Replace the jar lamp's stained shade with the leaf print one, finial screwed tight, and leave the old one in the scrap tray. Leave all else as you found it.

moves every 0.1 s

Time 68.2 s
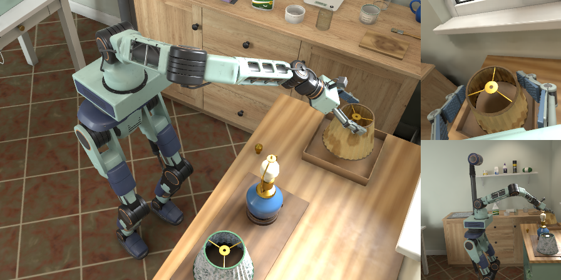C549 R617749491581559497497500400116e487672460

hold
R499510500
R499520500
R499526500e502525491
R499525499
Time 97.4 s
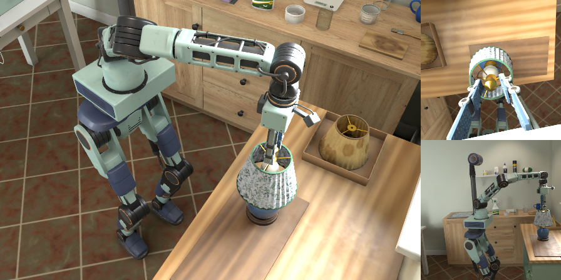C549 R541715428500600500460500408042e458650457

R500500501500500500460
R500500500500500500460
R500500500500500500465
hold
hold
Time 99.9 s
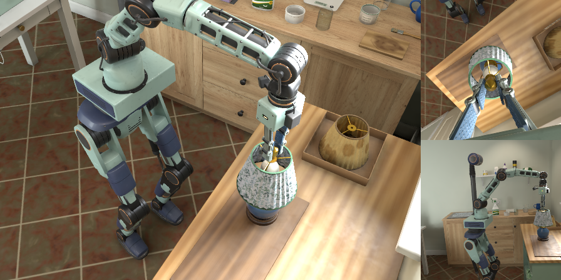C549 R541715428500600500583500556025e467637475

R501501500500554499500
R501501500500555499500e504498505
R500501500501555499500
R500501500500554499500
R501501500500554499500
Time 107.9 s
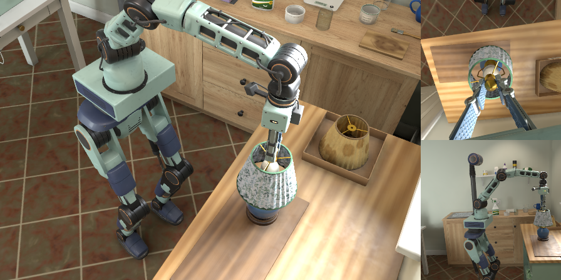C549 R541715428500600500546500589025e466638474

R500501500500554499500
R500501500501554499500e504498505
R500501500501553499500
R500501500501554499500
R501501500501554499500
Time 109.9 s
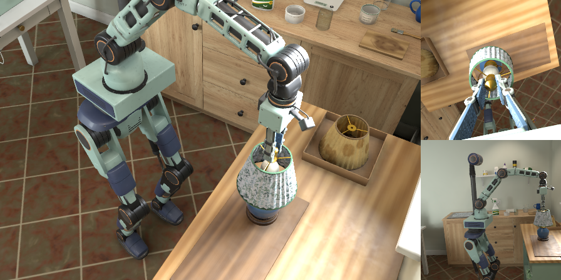C549 R541715428500600500441500419025e477635487

hold
hold
hold
hold
hold
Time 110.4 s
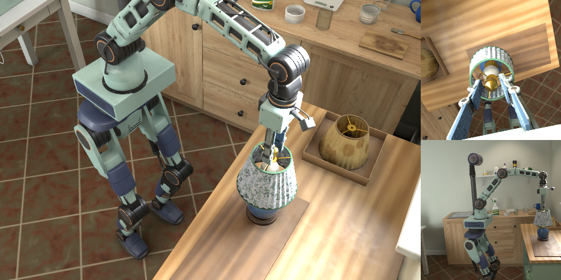C549 R541716428500600500442500419042e477636487

R500500500500492500500
R499500500500472500500
R499500500499455500500
R500500500499449500500
R500500500500448501500
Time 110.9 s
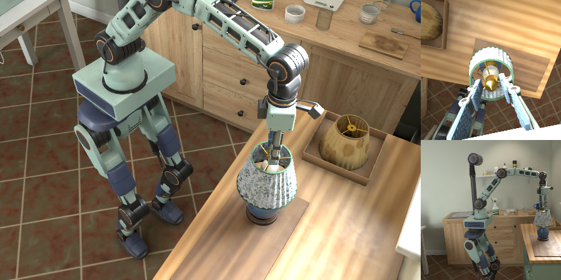C549 R541716428500600500495500400042e475635485

R500500499500448501500
R500500500500448500500
R500500500500448500500
R500500500500448501500
R500500500500448501500
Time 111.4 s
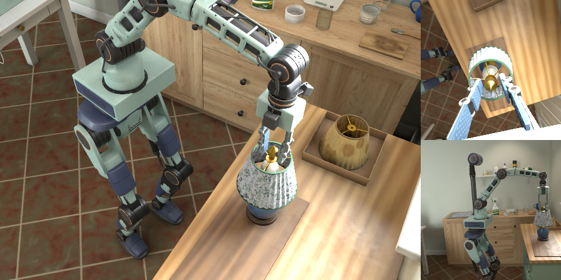C549 R541716428500600500586500450042e472636482

R500500500500449500500
R499499500500449500500
R500500500500448500500
R500500500500448500500
R500500500499448500500e493502490
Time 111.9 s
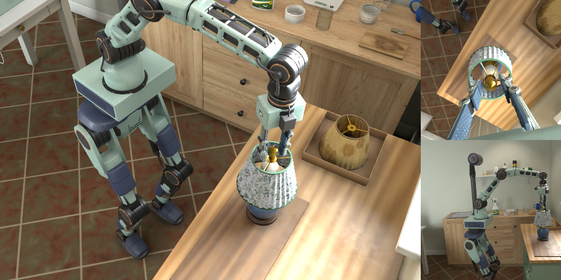C549 R541715428500600500590500544042e469636478

R500500500499448501500
R500500500500448501500
R500500500500448500500
R500500499500448500500
R500500500500448501500
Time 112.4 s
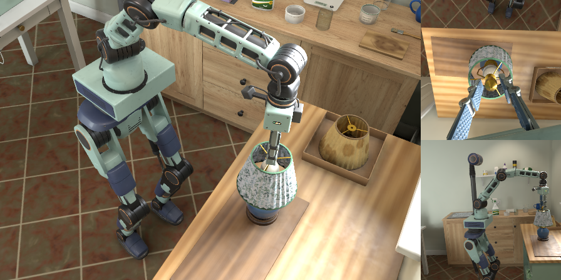C549 R541715428500600500513500599042e466638473

R500500500499449501500
R500500500499448500500e492504490
R500500500500448500500
R500500500500448501500
R500500500500449501500
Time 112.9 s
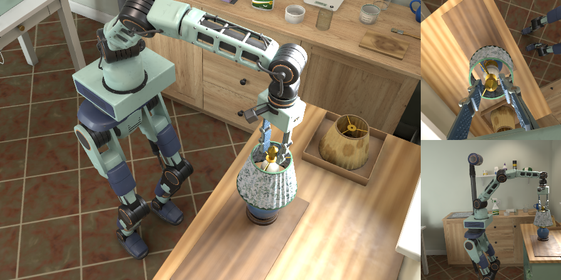C549 R541715428500600500424500565042e463640468

R500500500500449500500
R499500500500448500500
R500500500500449500500
R500500500499449500500e494507489
R500500500499448500500
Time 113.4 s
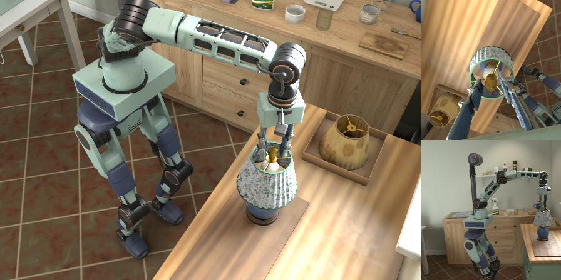C549 R541715428500600500404500473042e460644463

R499500500500448500500
R500500500500448501500
R500500499500457501500
R501500500500477500500
hold
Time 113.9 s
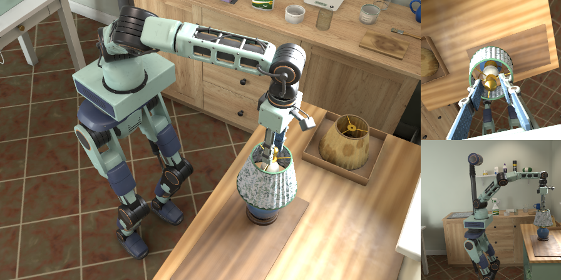C549 R541715428500600500444500417042e459647460

hold
R500500500500500500460
R500500500500500500460
R500500500500500500460
R500500500500500500464
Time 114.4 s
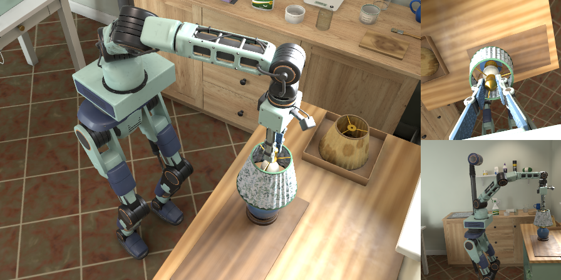C549 R541715428500600500444500417025e459647460

hold
hold
R500500500500509500500
R500500500500530500500
R500501500500548500500
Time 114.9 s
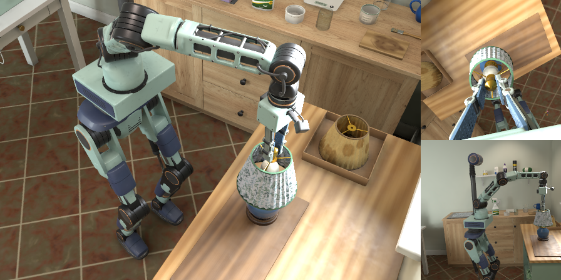C549 R541715428500600500422500438025e460646461

R500501500500553499500e502493507
R500501500501555499500
R500501500501555499500
R500501500500555499500
R500501500500555499500
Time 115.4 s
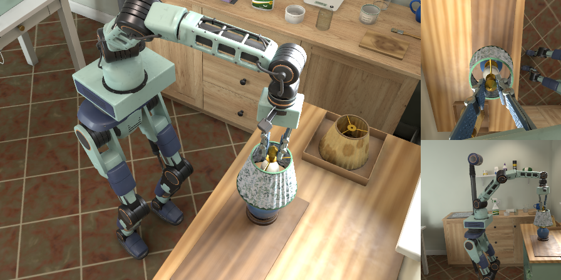C549 R541715428500600500407500536025e462642466

R500501500500554499500
R501501500500554499500
R501501500500554499500e504496507
R501502500500555499500
R501502500500555499500
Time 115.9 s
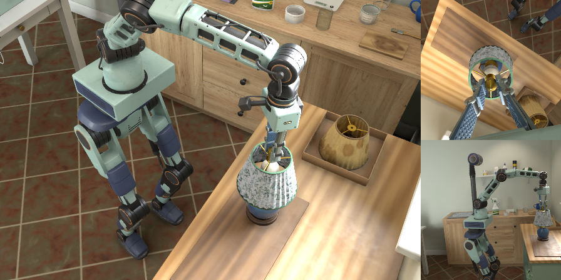C549 R541715428500600500483500599025e464639471

R501502500500555500500
R501502500500555500500
R501502500501555499500
R501502500501555499500
R501502500501555499500
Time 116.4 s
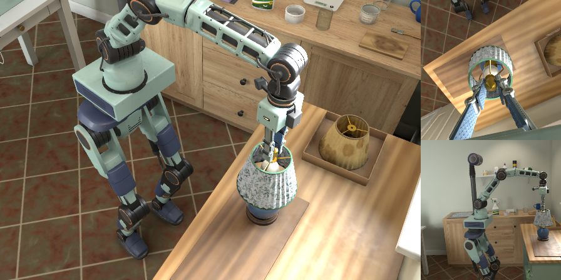C549 R541715428500600500577500564025e468637476

R501502500500554499500e504498505
R501502500500554499500
R500503499501555499500
R501503500501554499500
R501503500500554499500
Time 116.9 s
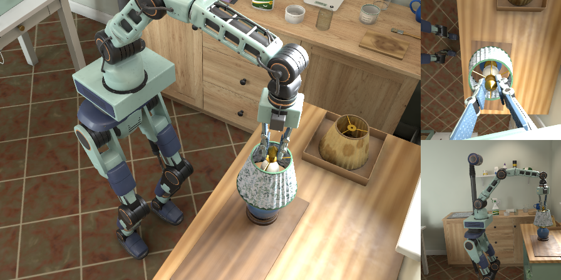C549 R541715428500600500597500477025e471636480

R500503500500555499500
R500503500500555499500
R500503500500555499500
R500503500500555499500
R500504500500555500500
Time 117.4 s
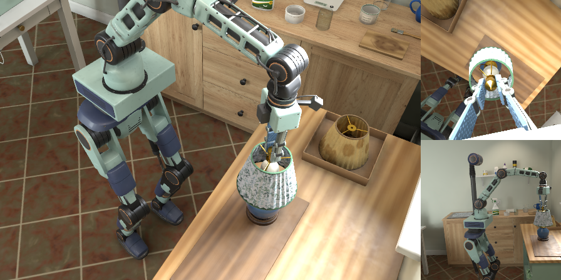C549 R541715428500600500519500402025e474635484

R500504500500554500500
R500504500500555500500e505500505
R500504500500547500500
R500504500501526500500
hold
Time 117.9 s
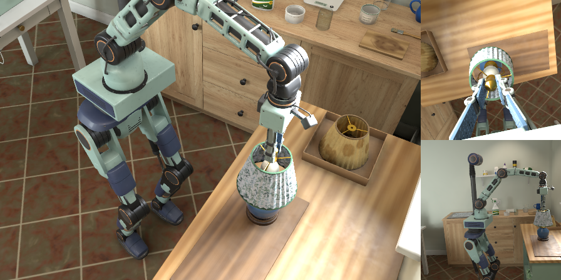C549 R541715428500600500449500414025e477635487

hold
R500504501500501500532
hold
hold
R500500500
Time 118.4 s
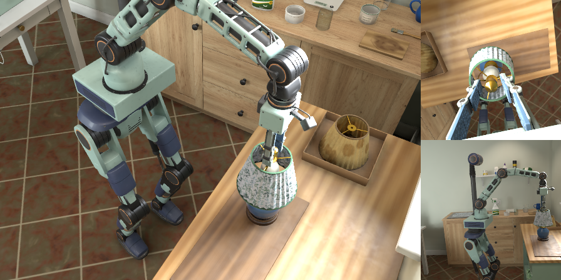C549 R541717428500600500448500414053e477635487

hold
hold
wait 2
R500488500
R499476500500500500509
R496468501500498499500
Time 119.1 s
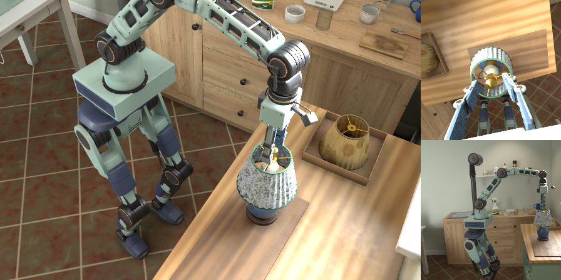C549 R541711428500600500448500414058e476635488

R494469502500496496517
R493477502499492492500
R494487501499488490509
R494493500499487489500
R495494500499487488511
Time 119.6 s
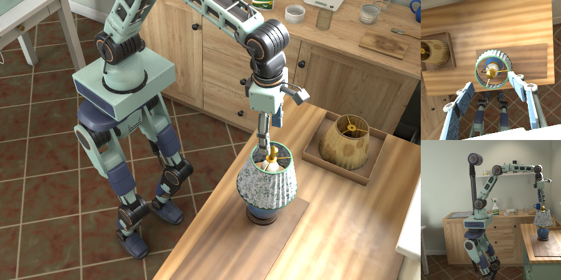C549 R538701429515599500464505407083e466627491

R494493501499488488500
R493493502499487488511
R492494502498487488500
R492494502499487488512
R492494502499487488500
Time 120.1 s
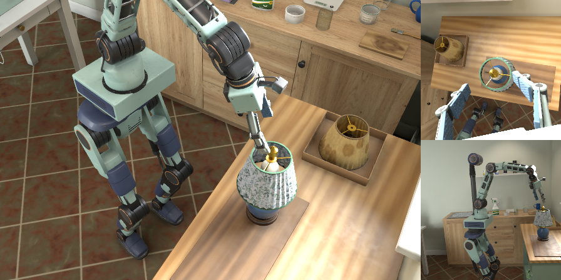C549 R534697430537593504489509401105e453621495

R493495501499487488513
R492495502499487488500
R492495502499487488513
R492494502499487488500
R492494501499487488511
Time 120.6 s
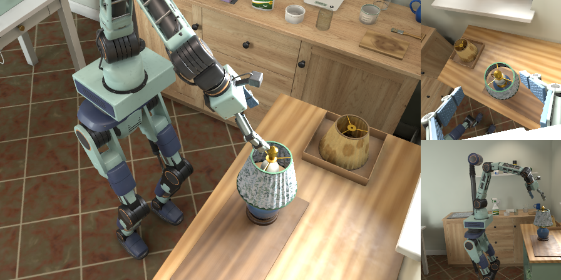C549 R530694431556582514515506401127e446620495

R492494502499487489500
R493495502499489489506
R495496502500491492500
R496497501500494494500
R498499500500497497500
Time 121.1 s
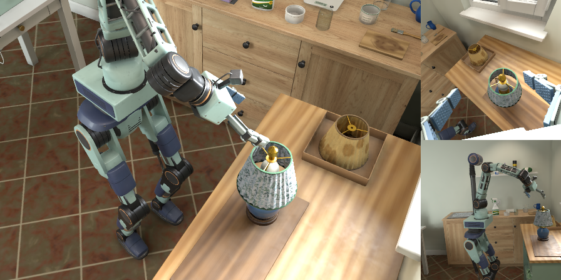C549 R527691431566571524534500406138e443620492

hold
hold
hold
hold
hold
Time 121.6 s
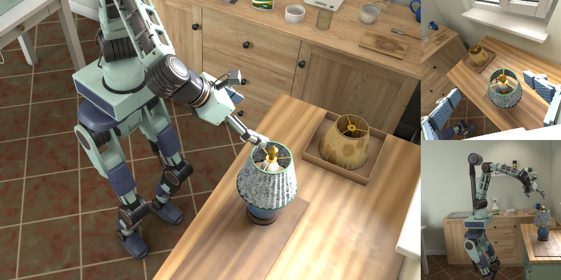C549 R527691432566571525535500406138e443621491

hold
hold
hold
hold
hold
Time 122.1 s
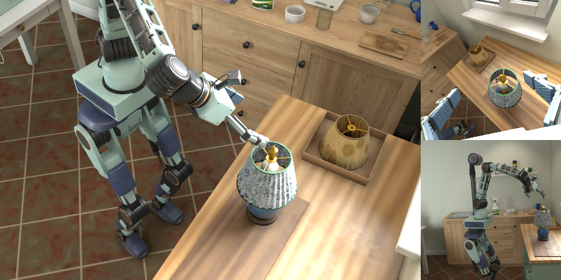C549 R527691432566571525535500406138e443621491

done
